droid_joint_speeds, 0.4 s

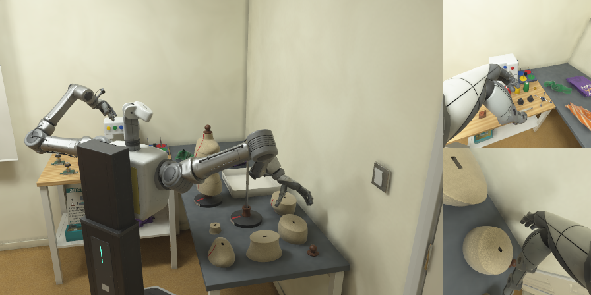R joints -40 124 14 126 62 -78 88, 429 -603 135, -43 -32 -84, 69 -72 -8, 104, tips 6 -30 124, 25 131 122, 7 131 123, -11 132 118. L joints 142 134 -100 115 -88 85 -116, 405 494 405, 39 -41 -83, -72 -69 0, 59, tips 12 -13 134, 25 -89 136, 7 -88 135, -11 -43 71. Torso joints 597. Base. Camera -1077 -1147 985, 80 49 -34, 53 -85 0

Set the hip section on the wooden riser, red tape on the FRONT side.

[-0.19, 0.16, 0.00, -0.03, 0.02, 0.03, 0.14, 0.00, 0.000, 0.000, 0.000, 0.000, 0.000, 0.000, 0.000, 0.000, 0.000, 0.000, 0.000, 0.000, 0.00, 0.00, 0.00, 0.00, 0.00, 0.00, 0.00, 0.43, 0.000, 0.000, 0.000, 0.000, 0.000, 0.000, 0.000, 0.000, 0.000, 0.000, 0.000, 0.000, 0.000, 0.000, 0.000, -0.002]
